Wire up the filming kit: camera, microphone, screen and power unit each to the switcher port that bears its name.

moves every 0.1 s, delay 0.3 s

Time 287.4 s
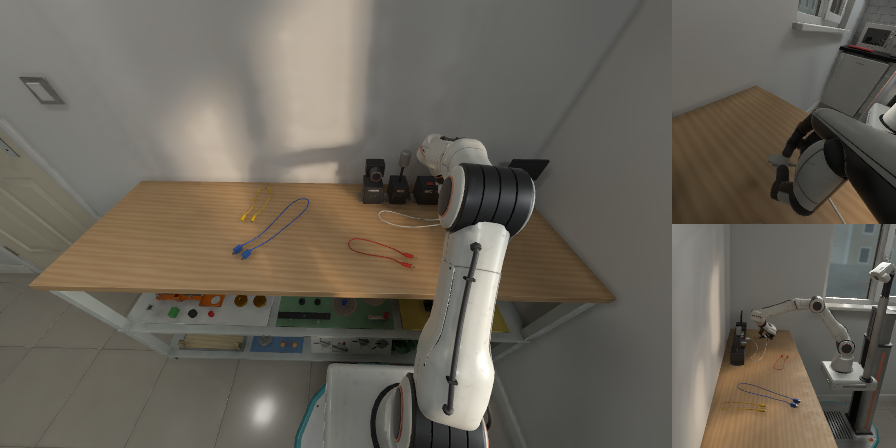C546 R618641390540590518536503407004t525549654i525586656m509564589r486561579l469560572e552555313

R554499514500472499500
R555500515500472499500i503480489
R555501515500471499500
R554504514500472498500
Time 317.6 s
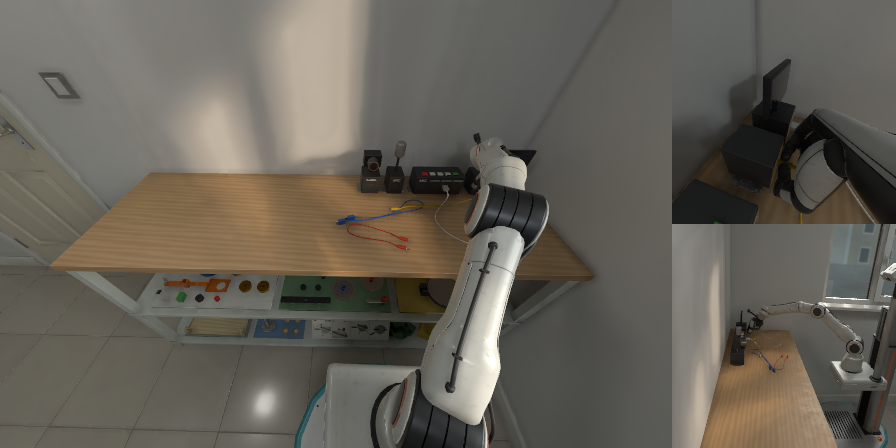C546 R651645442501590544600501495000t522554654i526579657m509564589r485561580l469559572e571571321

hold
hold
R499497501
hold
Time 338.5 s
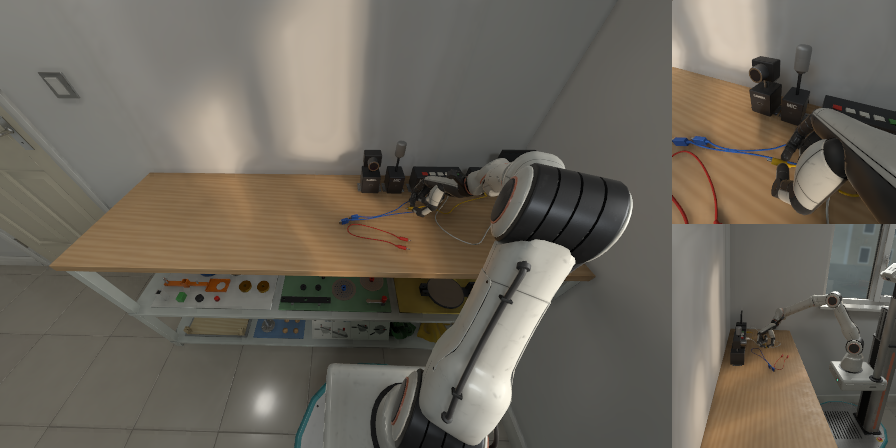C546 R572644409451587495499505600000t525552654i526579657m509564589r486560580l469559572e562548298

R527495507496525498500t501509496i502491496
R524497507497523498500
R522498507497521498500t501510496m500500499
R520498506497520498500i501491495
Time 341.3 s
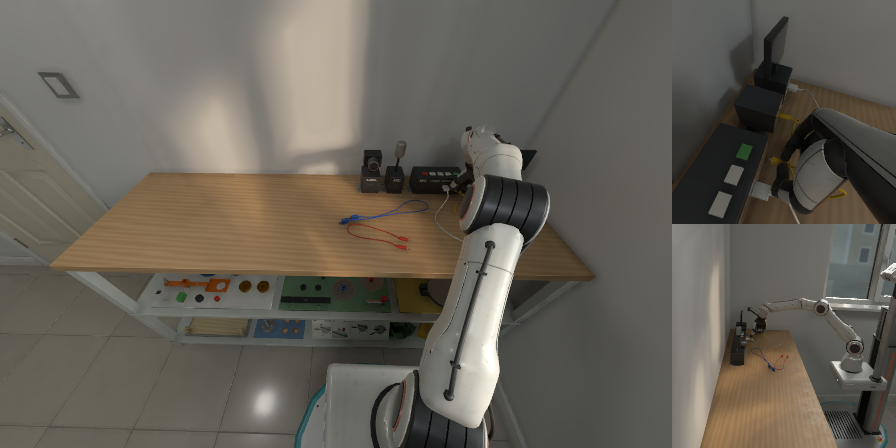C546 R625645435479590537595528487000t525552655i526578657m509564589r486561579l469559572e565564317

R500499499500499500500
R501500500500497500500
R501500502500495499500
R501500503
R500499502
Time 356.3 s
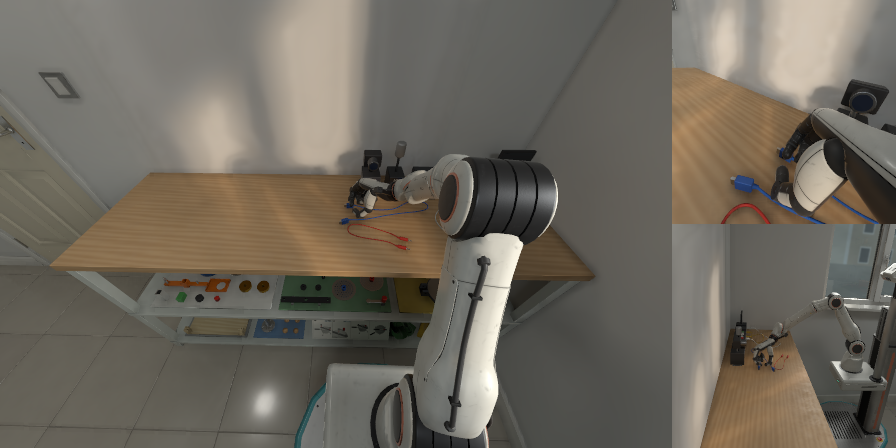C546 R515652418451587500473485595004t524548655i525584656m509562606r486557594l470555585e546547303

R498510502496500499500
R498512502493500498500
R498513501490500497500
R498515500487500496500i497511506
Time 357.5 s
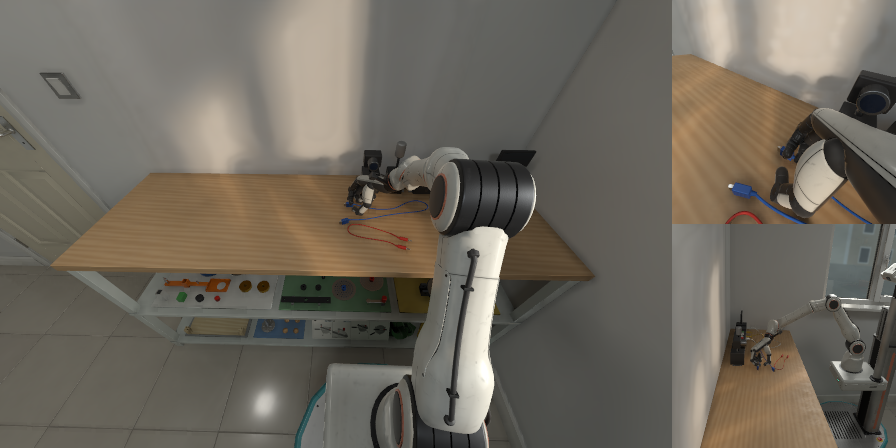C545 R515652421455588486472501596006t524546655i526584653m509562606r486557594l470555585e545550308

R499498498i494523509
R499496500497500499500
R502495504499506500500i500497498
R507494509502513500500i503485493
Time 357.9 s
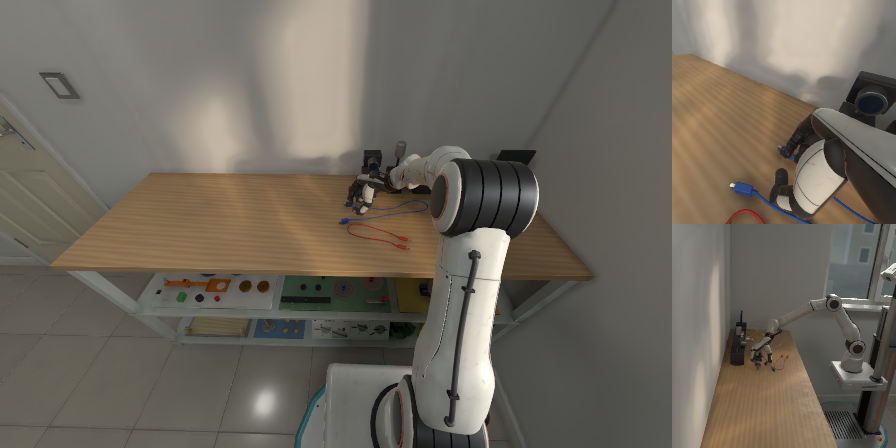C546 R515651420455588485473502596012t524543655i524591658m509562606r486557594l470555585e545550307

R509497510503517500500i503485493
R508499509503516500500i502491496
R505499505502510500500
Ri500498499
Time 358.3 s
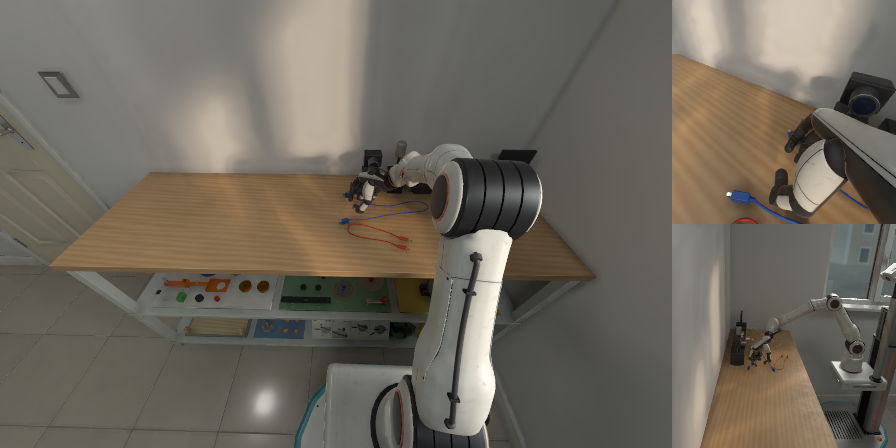C546 R516649422454588488481503598017t524543655i523600661m509562606r486557594l470555585e545549305

R501499500
hold
hold
hold
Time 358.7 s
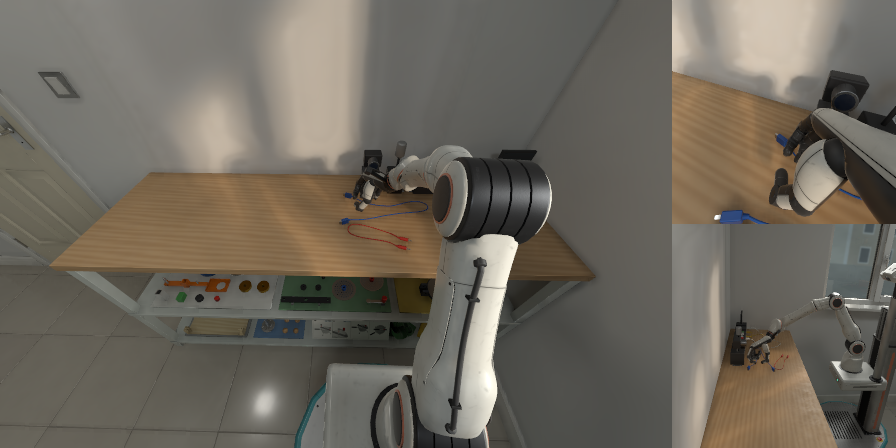C546 R518649425453588498497501600012t524543655i525591657m509562606r486557594l470555585e544547302

R495499504501506499500
R491499508500511498500
R488498509500513497500
R488499510500513497500
R488499510500512497500
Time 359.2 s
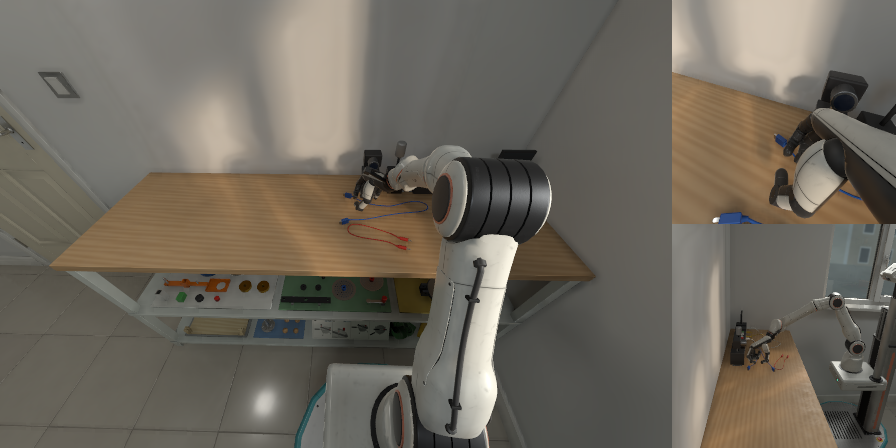C546 R517649426453588500500500600012t524543655i524591656m509562606r486557594l470555585e543547302

R489499509500512497500
R490498508501511498500
R490498508501510498500
R492499507500509498500
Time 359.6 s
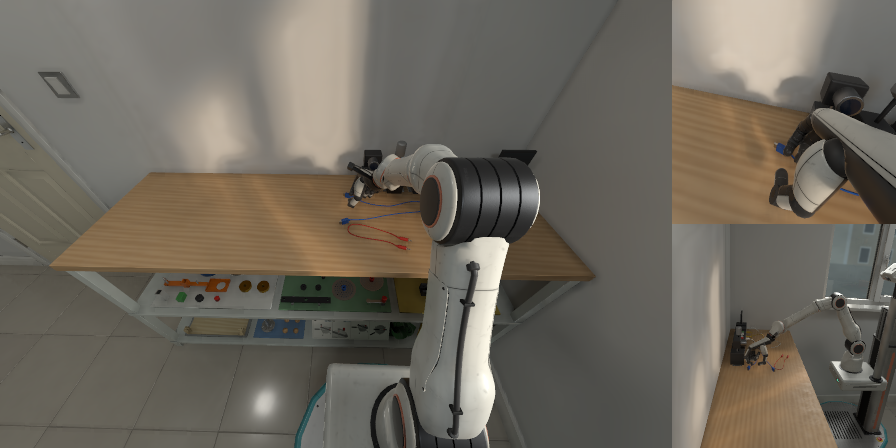C546 R513649431457590507519501598012t524543655i524591656m509562606r486557594l470555585e539546301

R495499507501510499500
R500500508502511500500
R501501508502511501500
R502501508501512501500
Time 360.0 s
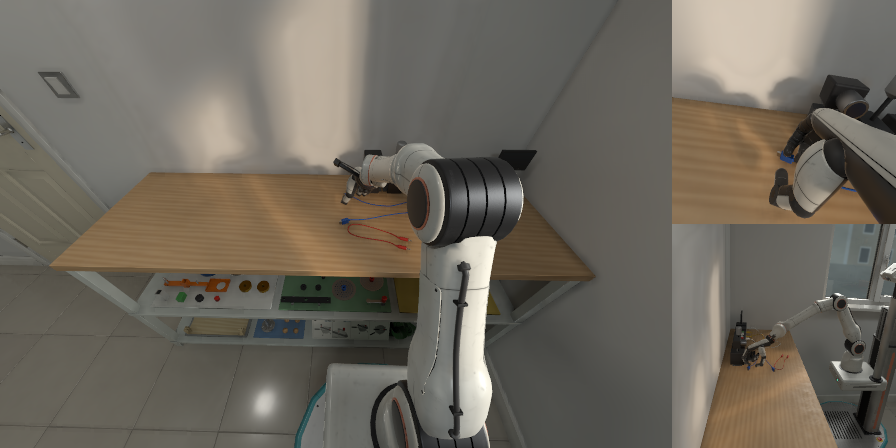C546 R509649435461591514534500594012t524543655i524591656m509562606r486557594l470555585e535546301

R502501508502512501500
R502504505502508501500
R502508501
R500506496500501500500
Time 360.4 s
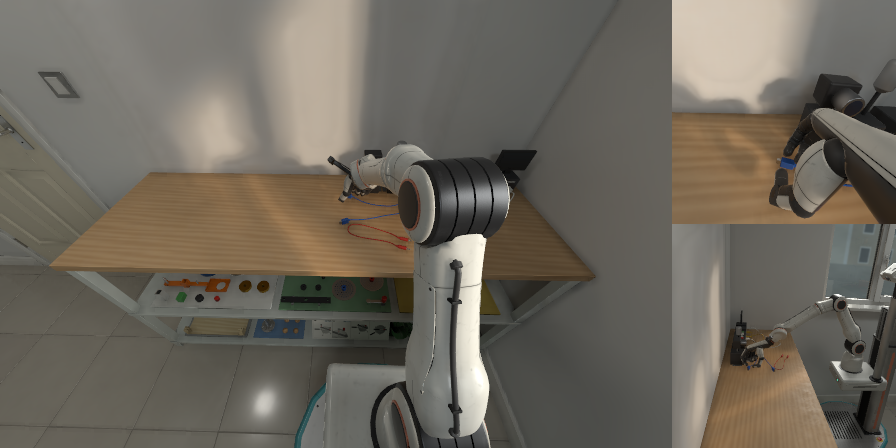C546 R509649440463590522549499587012t524543655i524591656m509562606r486557594l470555585e532547303

R498500492
R497496488
R497496486501500501500
R497496486500500502500
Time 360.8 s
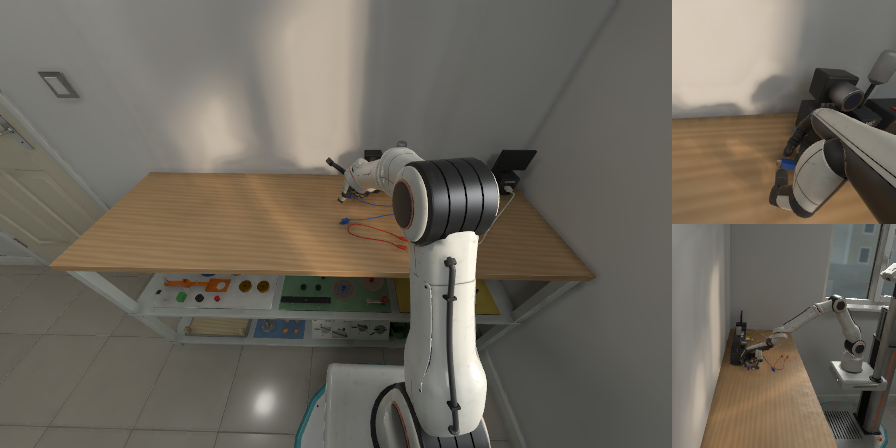C546 R509652441464590526555498583012t524543655i524591656m509562606r486557594l470555585e531548304

R497497486499500502500
R497501488499500502500
R497505489499500503500
R499506492498500502500
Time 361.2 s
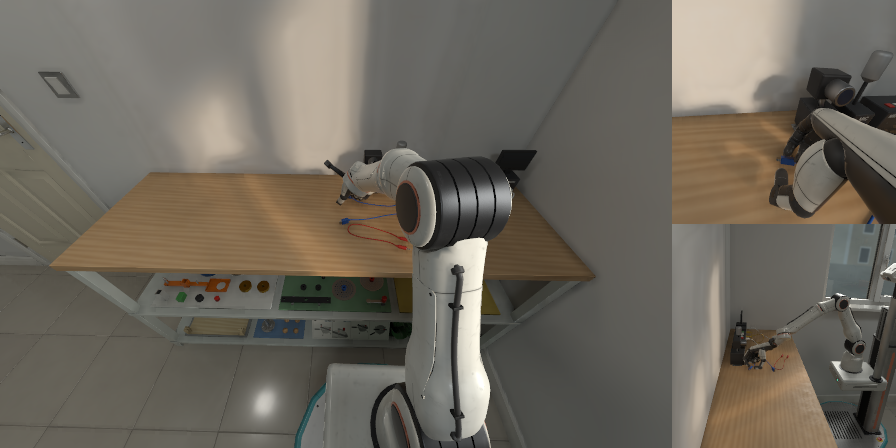C546 R508651436463589527556498583012t524543655i524591656m509562606r486557594l470555585e532545300

R500502496498500502500
R501497498
R503493499
R508492501
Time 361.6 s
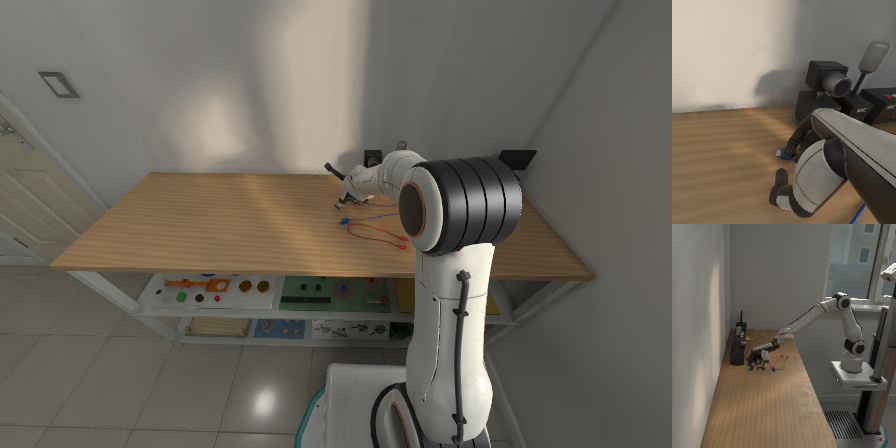C546 R506652432461588525556501583012t524543655i524591656m509562606r486557594l470555585e532544298

R512494503
R509497503
R505498501
hold
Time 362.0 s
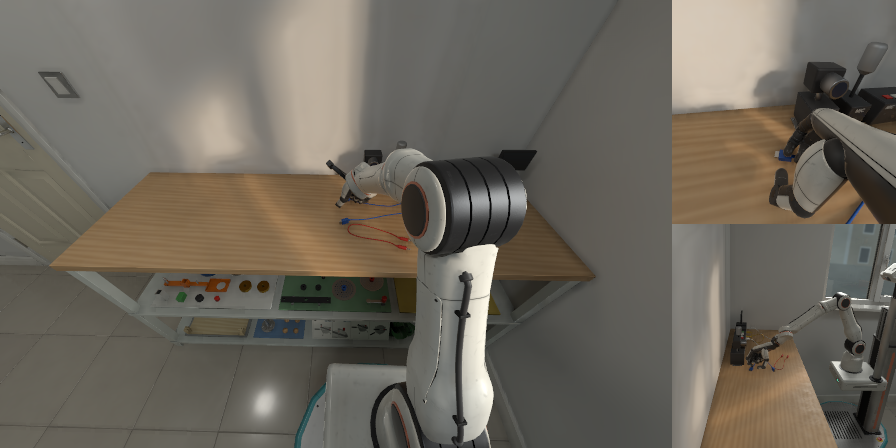C546 R508650432459588524556503583012t524543655i525591656m509562606r486557594l470555585e533544297

hold
hold
R503504507497496498500t500499500i500501500
R505509514495493496500
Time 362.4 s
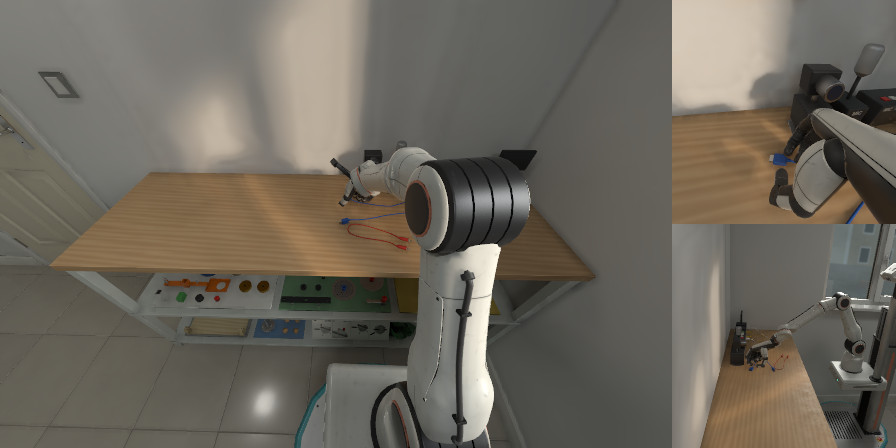C546 R510650433459588524556503583012t524543655i525591656m509562606r486557594l470555585e533544297

R504512511497495497500
R502510503
R501508499
R501507498
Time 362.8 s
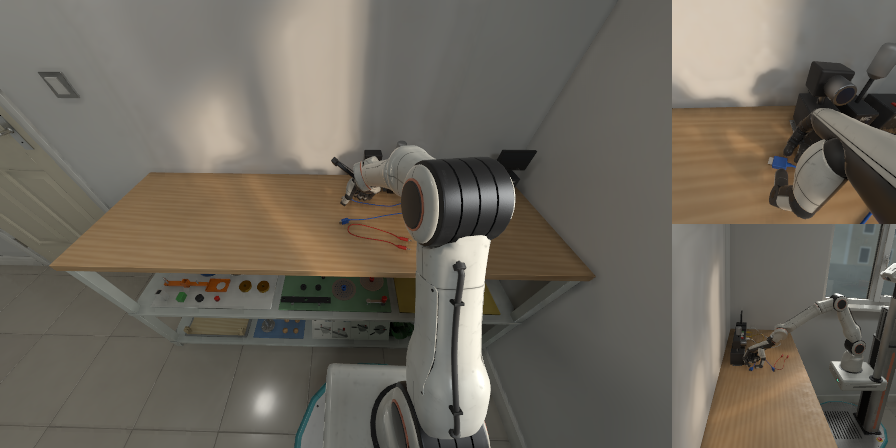C546 R511653436461591517550505586013t524542655i525592656m509562606r486557594l470555585e534546302

R501504499500500500500
Ri499500501
hold
hold
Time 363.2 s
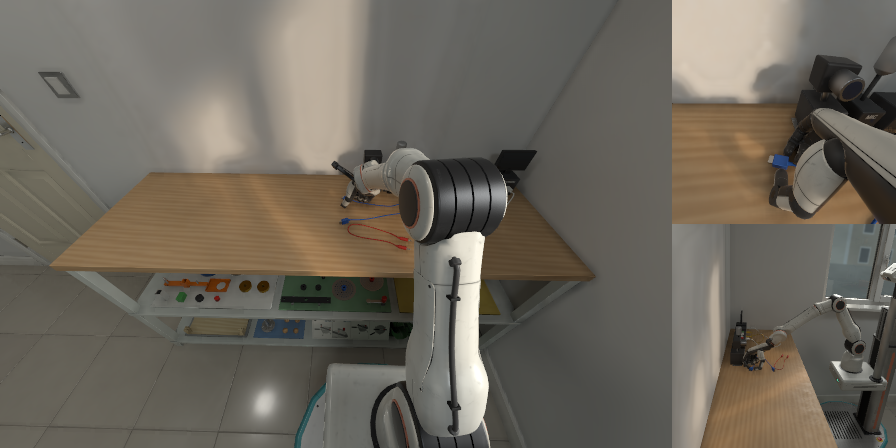C546 R512656437462591518550504587013t524542655i525591656m509562606r486557594l470555585e534548304

Rt500503500i500498501
Rt500505500i500496501
hold
Rt500503500i500496501
Rt500502500i500496501
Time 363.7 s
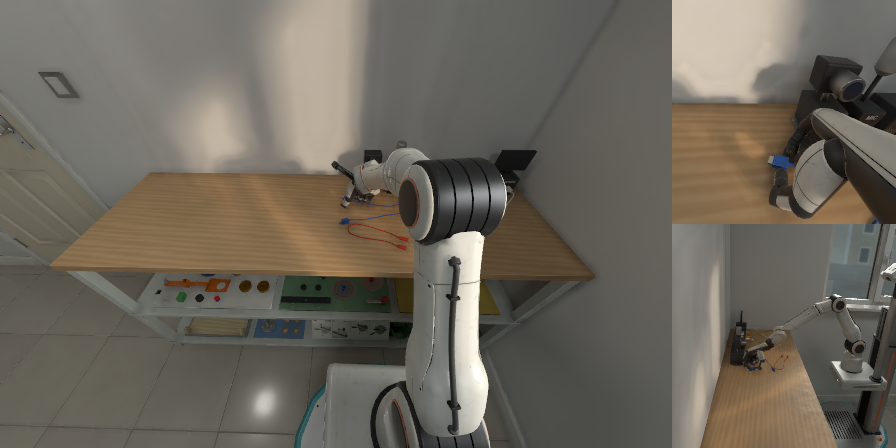C546 R512656437462591518550504587011t524543655i525590656m509562606r486557594l470555585e534548304

Rt500498500i500499501
R500504497t501505497i501494497m500500498r500500498l500500498
Rt502514493i503486493m500499495r500500496l501500496
Rt503521490i504481490r500500496
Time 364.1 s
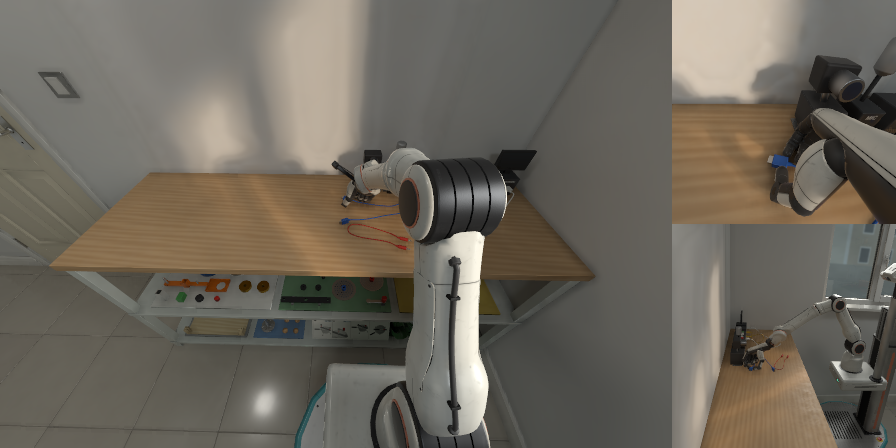C546 R512656437462591518550504587006t524547655i525586657m509562606r486557594l470555585e534548304

R500500498t502519491m500500495r500500496l501501496
R499497498t502520491i503482491m500500495r500500496l501501496
R499492499i502481491r500500496
R500487499t501516493i500485493m500500496r500501496l500501497
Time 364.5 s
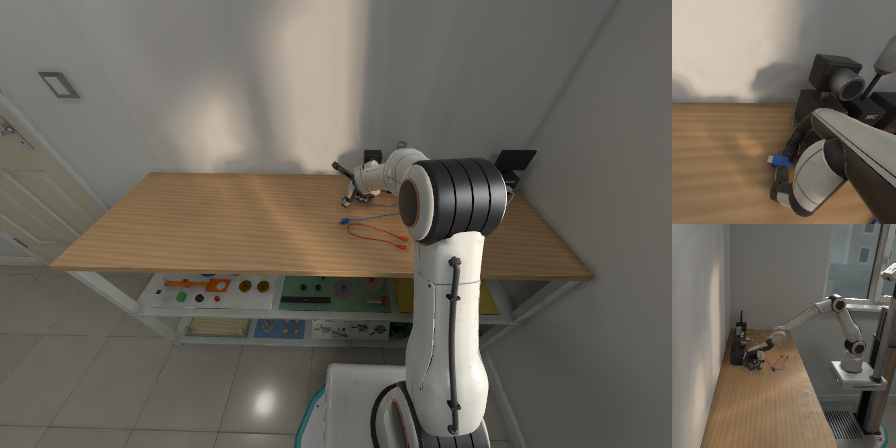C546 R512656437462591518550504586003t525548653i527584655m509561601r486557590l470556581e534548304

R501485499t501512495i498489495m500500496r500501496l500501497
R501486499t501508497i499492497m500500496r499501496l500501497
R500489499m500500496r499501496l500501497
R500494499m500501496
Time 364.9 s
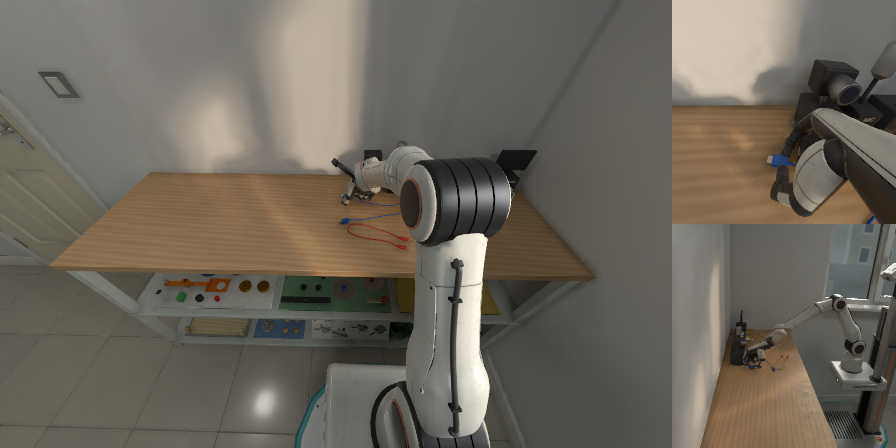C546 R512653436462591517550505586003t524548654i527584656m509562595r487557585l470557576e534547303

hold
Ri501492496m500502498r500502499l500501499
hold
hold
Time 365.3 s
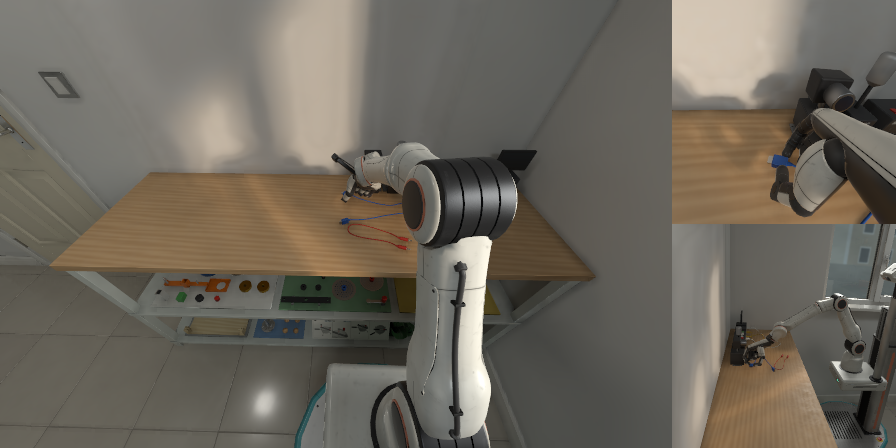C546 R512649436462591517550505586004t525548654i526585656m509562590r486558581l469558573e534546301

R501496490500501500500r499502499
R502493481500503500500
R502491482501507500500
R503493489501510500500t502510495i502489494
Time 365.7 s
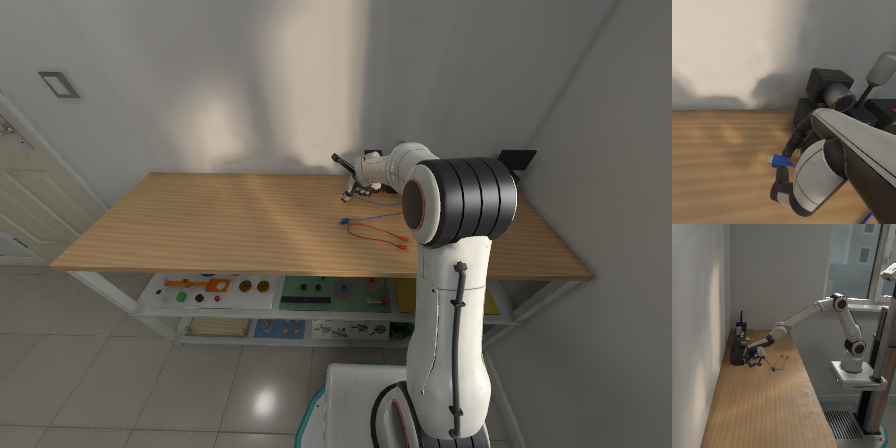C546 R512649436462591517550505586005t525548654i526585656m509564589r486560580l469559572e534546301

R505492493501512500500t502513494i502487493
R508490495501514500500t502515493i503486492
R512488497501519500500t502517493i503484492
R516489499501523500500t502519491i504482490
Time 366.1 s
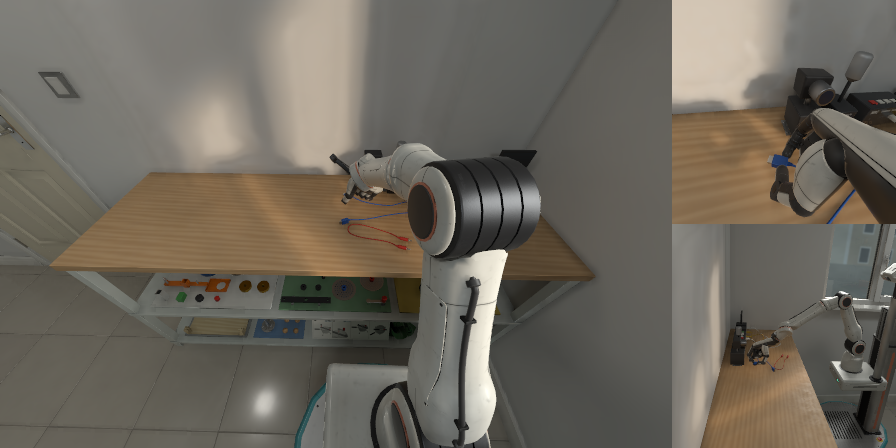C546 R513646430464590523560504580005t525548654i526584656m509564589r485561579l469559572e533543295

R520491500502525500500t502520491i503481490
R522494500502526499500
R523498500502527498500
R521502501502527498500
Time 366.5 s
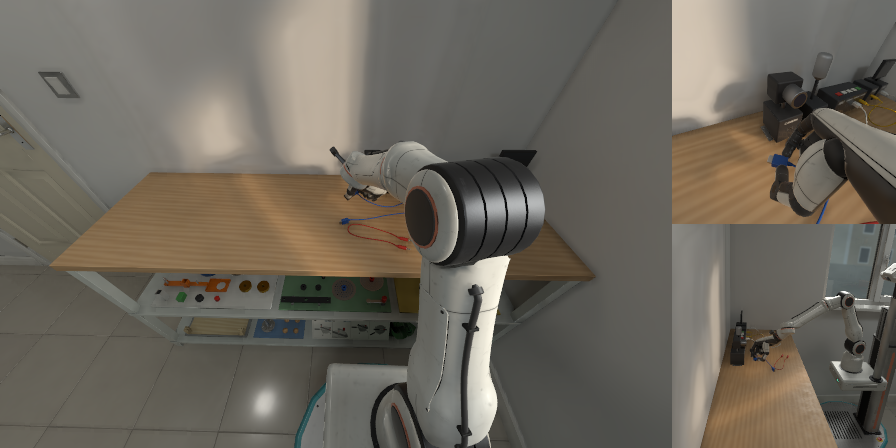C546 R519642430472589535581503559004t525548654i527584656m509564589r485561579l469559572e532542292

R520508501502527498500
R519511502501527498500
R514511506501524498500
R509509511501521498500
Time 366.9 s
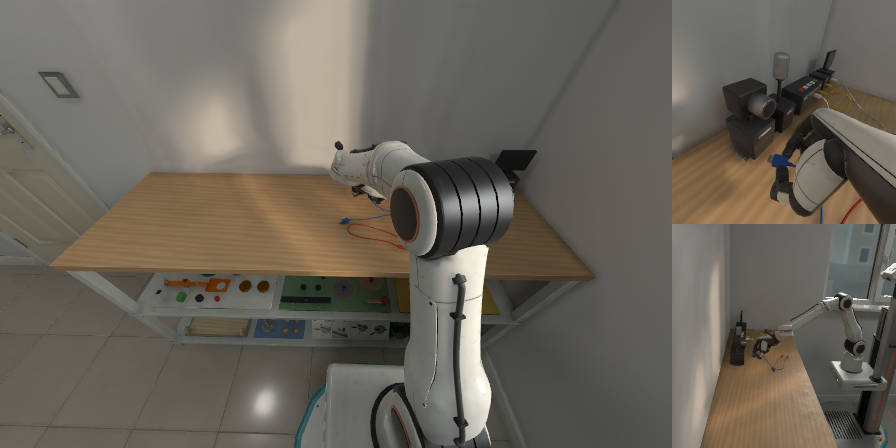C546 R530642431489588546597500523004t525548654i525584656m509564589r485561579l469559572e529544297

R505506515501515498500
R502503517500508499500
R501501512500504500500
R501500505
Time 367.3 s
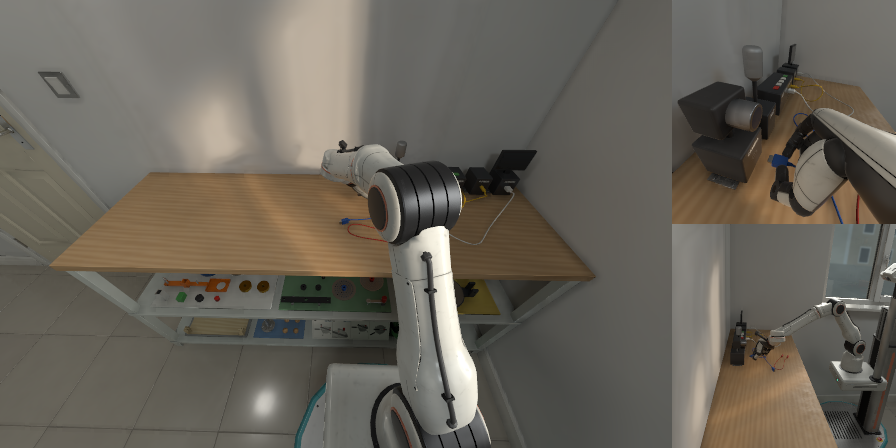C546 R536646434507587548599498489004t525548654i525584656m509564589r485561579l469559572e524552309

hold
Rt502518491i504483490
Rt501514494i503486493m500501499r500501499l500501499
Rt501509496i502490495m500501498r500502498
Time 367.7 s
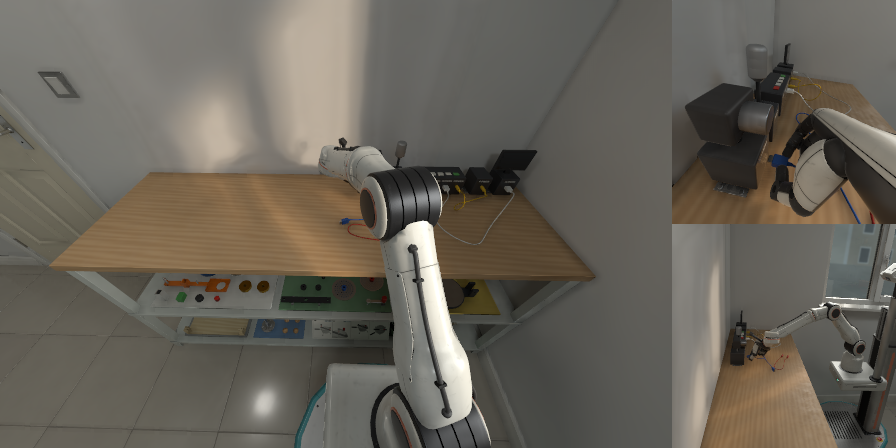C546 R537647439510588547599498484004t525548654i525584656m509564589r485561579l469559572e523558315

Rt500507497i500492496m500500499r500501499
Rt501508497l501499500
Rm500500501
R501498501501497501500
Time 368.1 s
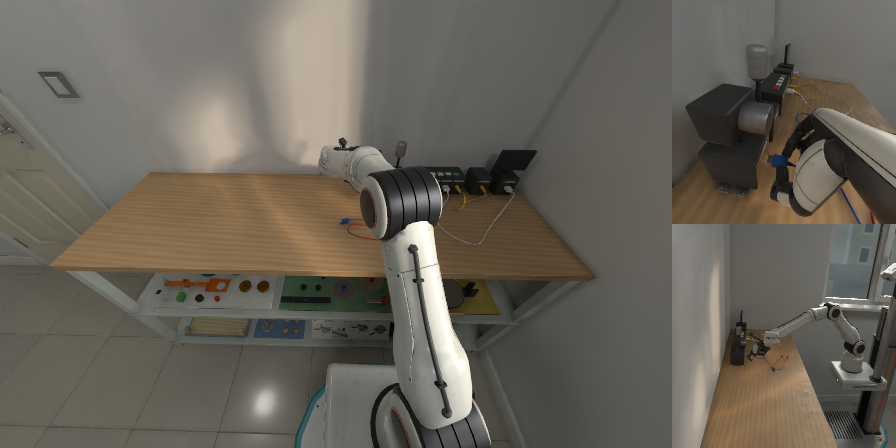C546 R537647439510587548599498484005t525548654i526584656m509565587r486562578l468560571e523558315

R500497503501495501500
R501497502500497501500t501510496i502491496m500499501r500500501l501500501
R501498502t501508497i502492496
R501499503
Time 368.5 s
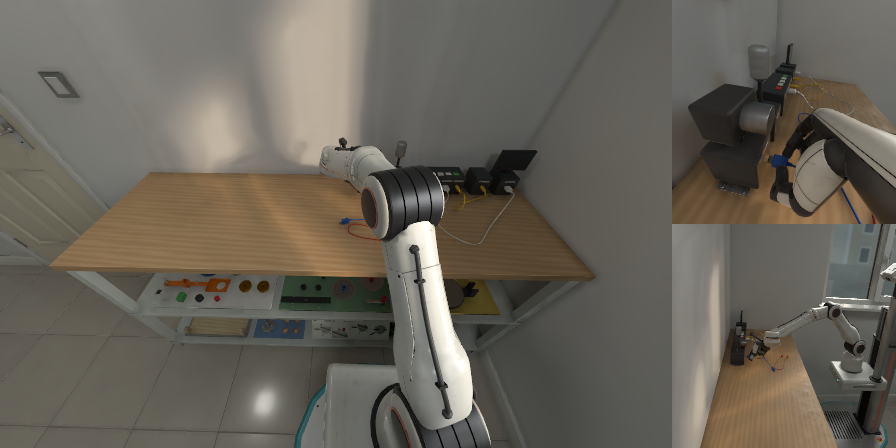C546 R537646439508587549599498487005t525548654i525584656m509565588r486562578l469560571e523557315

R501500502i501492496
R501499502501501500500
R500499503502502500500
R499500504502502500500t501510496i501491496
